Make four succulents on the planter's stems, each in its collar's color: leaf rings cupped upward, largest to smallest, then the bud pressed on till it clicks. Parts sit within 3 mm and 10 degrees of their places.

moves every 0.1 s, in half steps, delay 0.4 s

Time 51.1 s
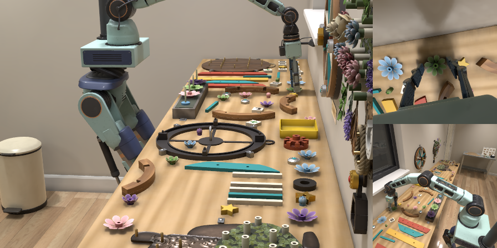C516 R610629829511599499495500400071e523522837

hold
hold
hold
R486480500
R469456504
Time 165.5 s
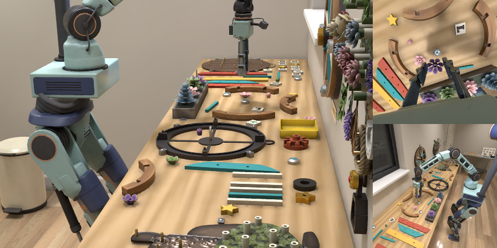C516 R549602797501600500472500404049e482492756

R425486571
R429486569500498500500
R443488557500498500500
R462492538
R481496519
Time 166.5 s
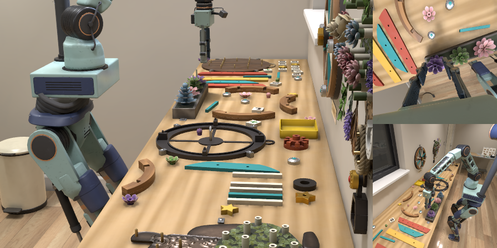C516 R519596826500600500475500403049e468485767

R464516508
R470514507
R482514503
R494514501
R500516500
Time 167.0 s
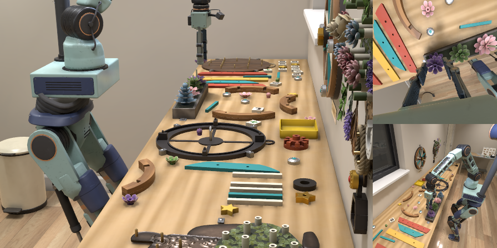C516 R514599827500600500476500403049e466484768

R500514500
R498514499
R500512500
hold
hold
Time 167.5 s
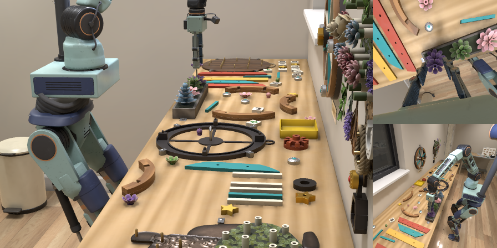C516 R512603827500600500475500403049e466485769

hold
hold
R500524500
R500544500
R499538502
R502516501500498500511
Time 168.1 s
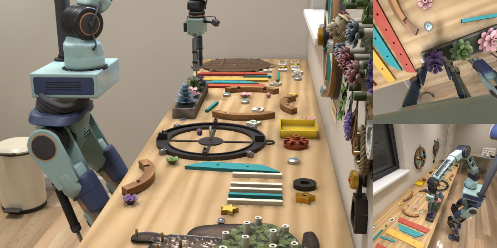C516 R512604827500600500475500403049e467485770

hold
hold
hold
hold
hold
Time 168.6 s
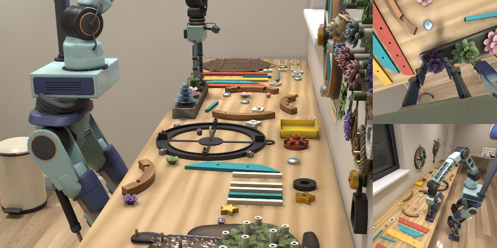C516 R512611827500600500476500403060e469488772

R498478499
R504456498
R528448489500502500500
R555458480
R578482473500504500500
R588504468500504500500
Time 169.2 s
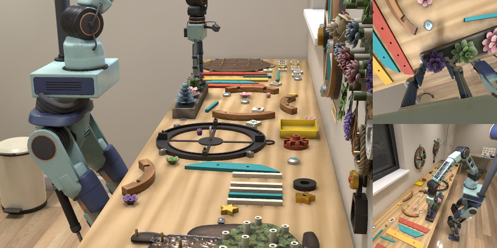C516 R512606827500600500476500403060e468486770

R592520466500506500500
R592524466500506500500
R592526466500506500500
R591532468
R582544471501504498500
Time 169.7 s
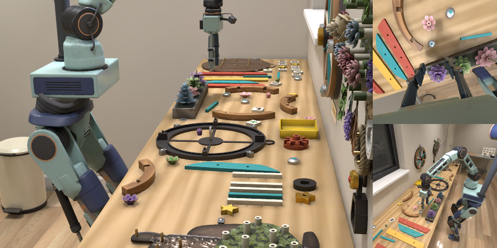C516 R532603820500600500473500404060e476491767

R573554475
R546554484
R524548492
R508526498
R503508499
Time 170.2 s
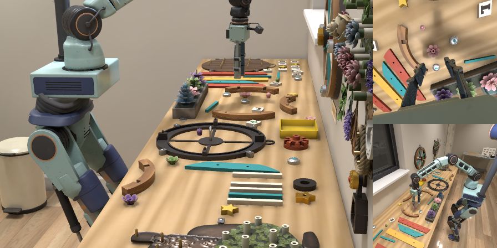C516 R555613812499600500469500405060e489508766

hold
hold
R500518500500504500500
R500538500500506500500
R500546500500504500500
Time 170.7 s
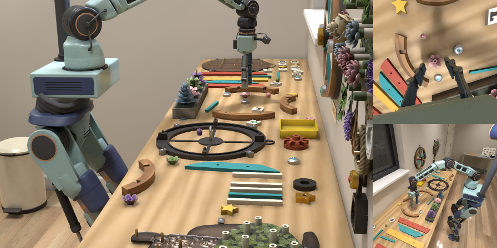C516 R559620811500600500469500405060e492513766

R499538502500502500500
R499522502
R500510500
hold
hold
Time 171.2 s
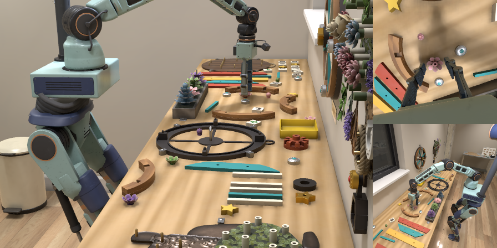C516 R559628811500600500466500406060e493518767

R500500500500500500487
hold
hold
hold
hold
hold
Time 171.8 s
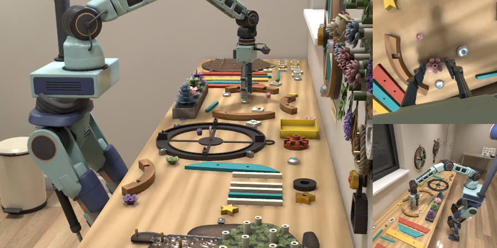C516 R559629811500600500466500406057e493519768

R500478500
R498452499
R493426496
R484414488
R462420474500498500500
R443434459500496500500e460408458
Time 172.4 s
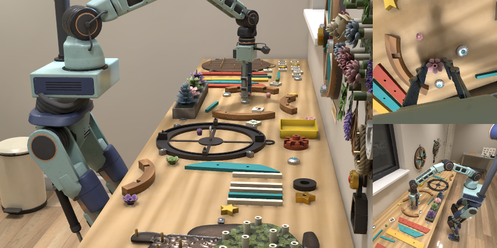C516 R559626811500600500466500406049e492516767

R428454450499494502500
R422468444499492502500
R417476441499492502500
R417480441499492502500
R417482441499492502500
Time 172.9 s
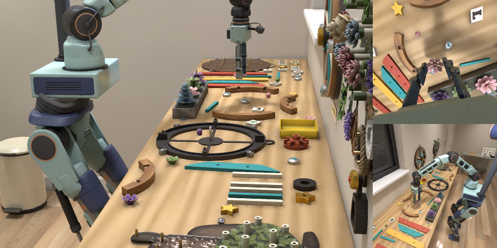C516 R547606803501600500468501405049e483494758

R418482442499492502500
R422482444499492502500
R425484446499492502500
R443488459
R461492471498496503500
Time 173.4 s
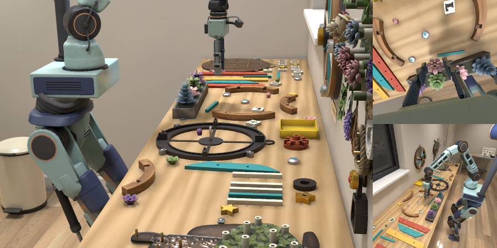C516 R527600788501600501475501403049e467475748

R481496486
R495498497
hold
hold
R485508502
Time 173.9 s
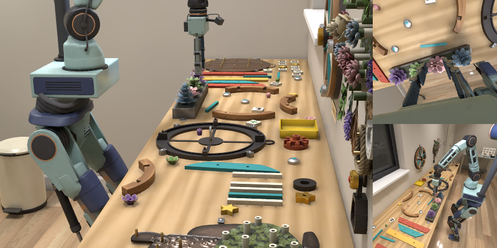C516 R512597777501600500480500402049e456468742

R471514505
R465514507
R470512507
R482514503
R494514501
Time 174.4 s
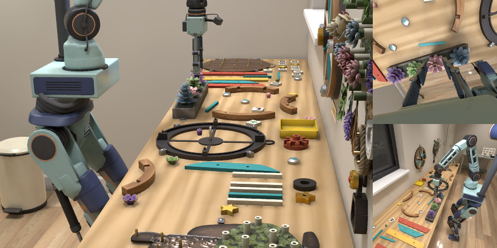C516 R509598777500600500480500402049e455468742

R500514500
R502514501
R500514500
R500512500
hold
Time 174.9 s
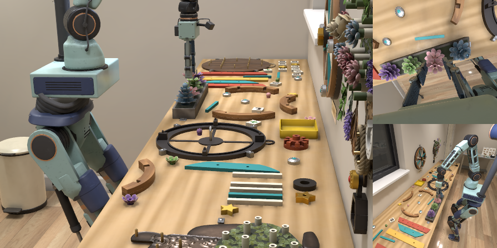C516 R504601778500600500480500402049e455468743

R500502500
hold
hold
R500524500
R500544500
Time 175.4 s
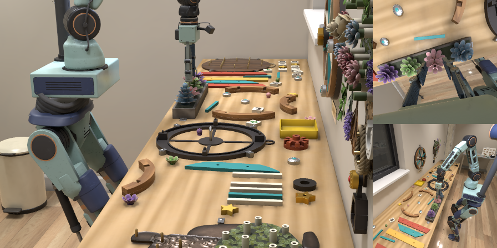C516 R504604778500600500480500402049e456469744

R500536500
R500514500500500500511
R500502500501500498500
hold
R500500500
hold
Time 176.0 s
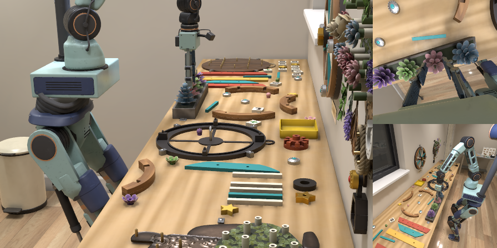C516 R504611778500600500480500402049e461471746

hold
R500474500
R499448497500500500484
R497432479
R495432455
R492454426
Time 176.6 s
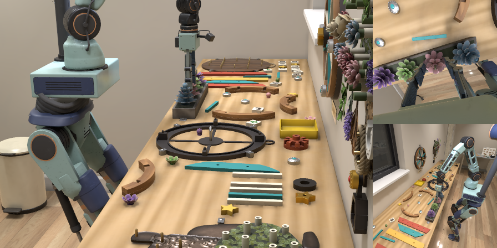C516 R504607778500600500481500402060e459470745

R490482404499502502500
R488504391
R489510389
R489512394
R489512394500502500500
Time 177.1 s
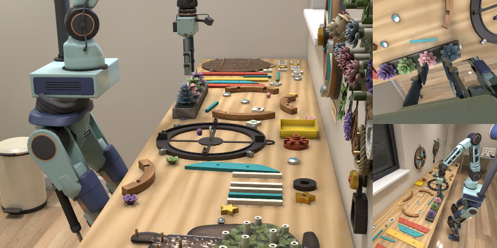C516 R503596763500600500480500402044e446464736

R488512391
R490512392
R490512392
R489512394497502501500
R488510395
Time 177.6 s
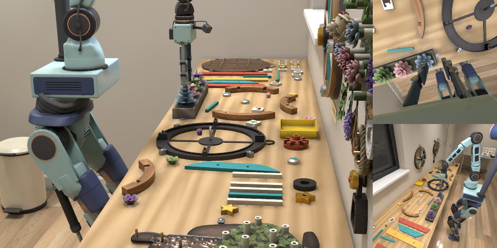C516 R500599734500600501479501402044e442462728

R488510395
R489512394
R490512392
R490512395
R491512390498502499500
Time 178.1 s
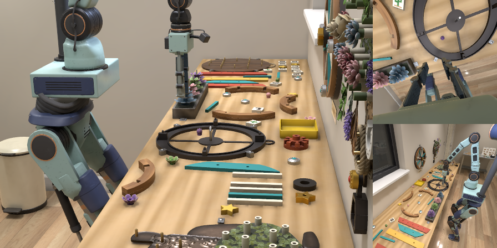C516 R497602705500600501478501402044e444463720

R490512392
R488512391499502502500
R490512392499502502500
R490512392
R488512395
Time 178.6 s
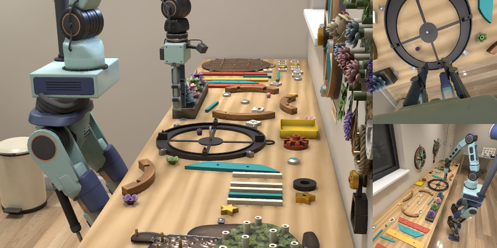C516 R494605675500600501477501403044e449467708

R489516397498502499500
R491530402
R491544409
R494552437
R498550470
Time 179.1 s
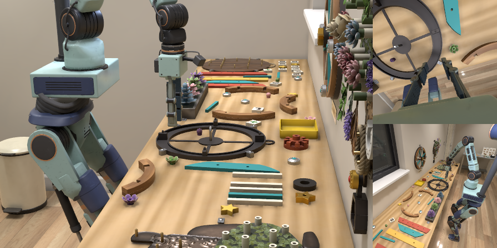C516 R491609646500600501476501403044e453474692

R501530491
R501510498
hold
hold
R502516497500504500500
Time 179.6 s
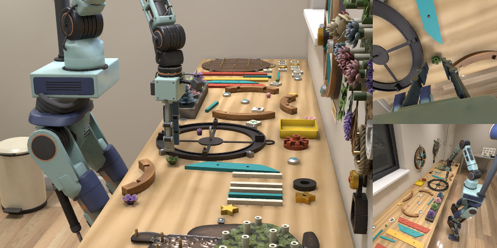C516 R490620632500600501476501403044e457484680

R504532493500506500500
R505538496
R503532499
R502520501
R500510500
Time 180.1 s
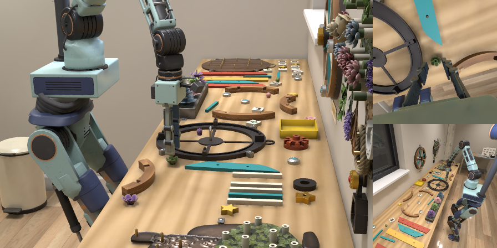C516 R490624631500600500473500404044e459486678

R500504500
hold
hold
R500500500500500500488
hold
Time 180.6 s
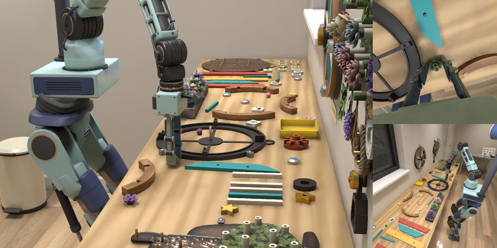C516 R491629631500600500473500404044e461489676

hold
hold
hold
hold
R500474500
R499448502
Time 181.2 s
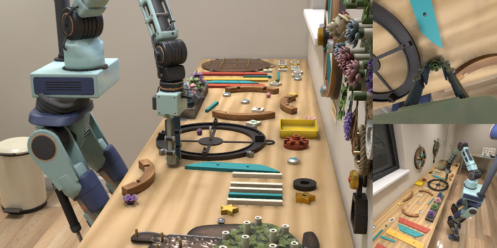C516 R491629631500600500473500404034e461489676

R501422513
R505414529
R513424555500502500500
R517442582500506500500
R523462599500506500500
R524476605501506503500
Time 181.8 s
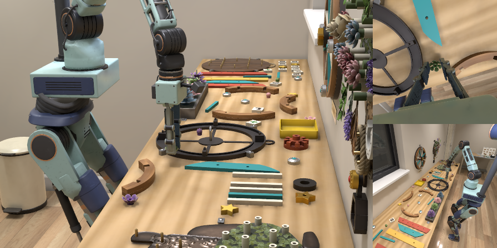C516 R491616633500600500473500404034e456481684

R524484605502506501500
R525488603502506501500
R522488604502508501500
R521488605502508501500
R520488604500506500500
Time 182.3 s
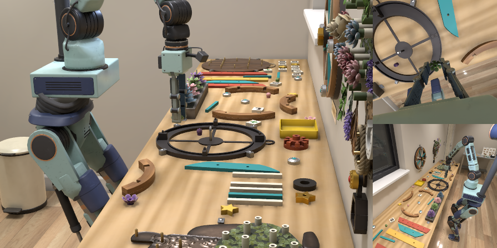C516 R496604657500600499468499405034e453470702

R518488606501506498500
R520490607503506499500
R518490606502506501500
R518492606502506501500
R517492608502506501500
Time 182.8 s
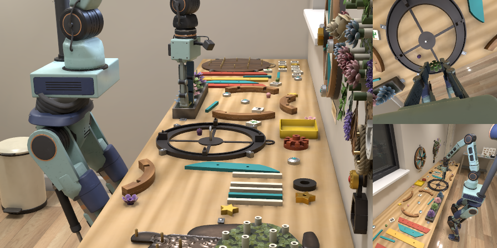C516 R502601685500600499462499407034e449465716

R514494606502508501500
R514494606501508498500
R512494605501506498500
R511494606503506499500
R513496607502506501500
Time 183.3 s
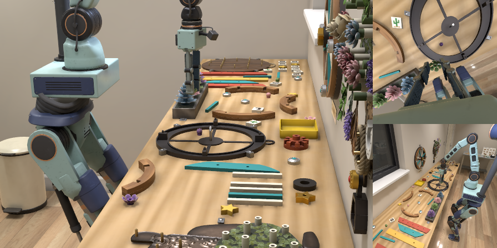C516 R507598714499600499457499410034e448464725

R511496606500506500500
R510496608501506498500
R509498607503508499500
R508500604502508501500
R507500606502506501500
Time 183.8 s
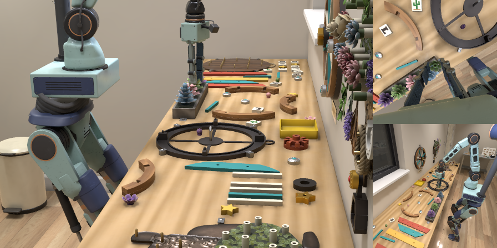C516 R510597743500600499451499413034e449464734

R506498607501506498500
R505500605501506498500
R506500607503506499500
R506500600503506499500
R504500580500506500500
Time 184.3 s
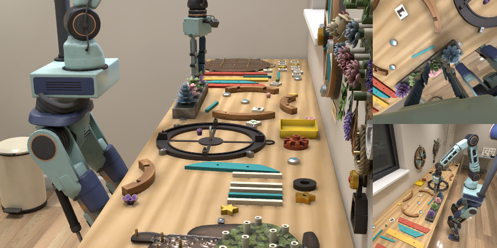C516 R512597772499600499446499416034e454468744

R503500556
R502500527
R501500506503500499500
hold
R500500500
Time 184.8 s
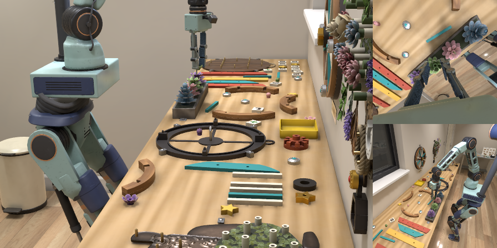C516 R513596797500600499441499419034e459473755

R498500503
R481512512
R468522520
R473524516
R491518506
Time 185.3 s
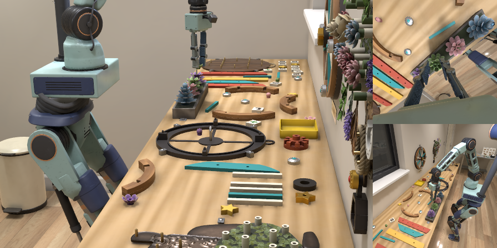C516 R513597799500600500441500419034e459473755

R498514499
R500514500
R500514500
R500512500
R500508500
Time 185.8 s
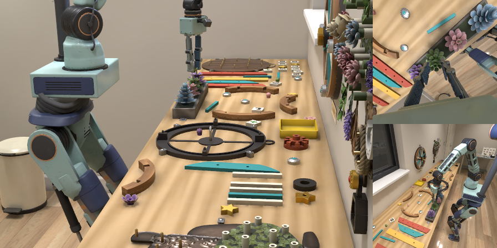C516 R508601802500600500441500419034e459474758

hold
hold
R500512500
R500522500
R500520500
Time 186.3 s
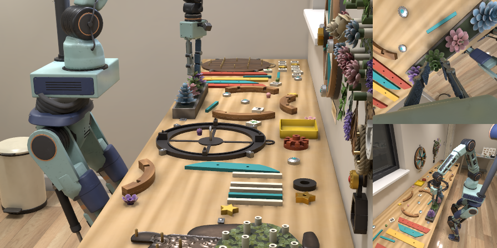C516 R508604802500600500441500419034e460475759

R500508500500500500511
R500502500
hold
hold
hold
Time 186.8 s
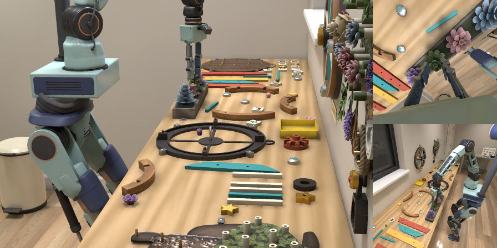C516 R508608802500600500441500419034e461476760

hold
R505476496
R514454490
R538456465499498497503
R564474439496494495500
R579492427494490494500
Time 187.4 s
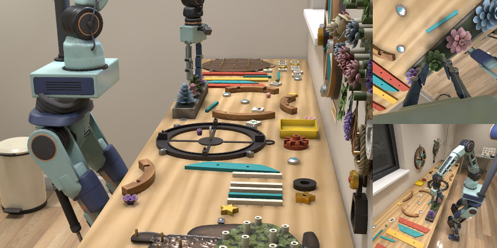C516 R508607802500600500441500419045e461476759

R584504423495488492500
R581510423494488491500
R580510425494490491500e535516475
R581510428495490490500
R583512424495488490500
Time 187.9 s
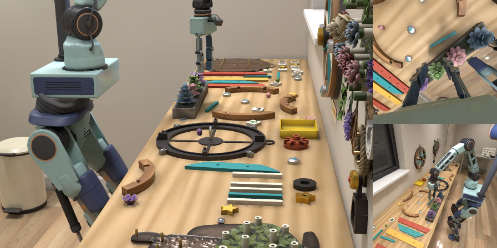C516 R523600789504600498445500416048e463475752

R583512424495488490500
R580512425496488491500
R581510423496488491500
R581510423495488490500
R581510428496490488500
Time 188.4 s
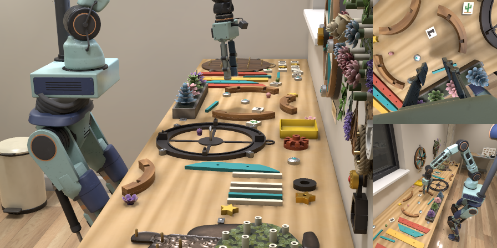C516 R545603769512599493455500411048e473480746

R582510426496490488500
R581510423497488489500
R582512426497488489500
R583514424496488488500
R581520428497490489500
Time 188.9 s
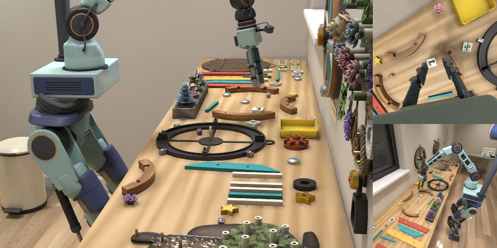C516 R567605749522597492465500406048e483487738

R579532434498492492500
R574544442497494493500
R554550463499496494500
R532544482
R515526495
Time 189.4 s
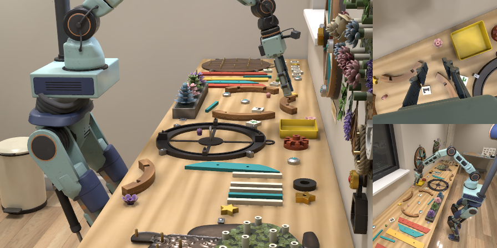C516 R589610729531595492474500403048e494500726

hold
hold
hold
R504516500500504500500
R510530499500508500500
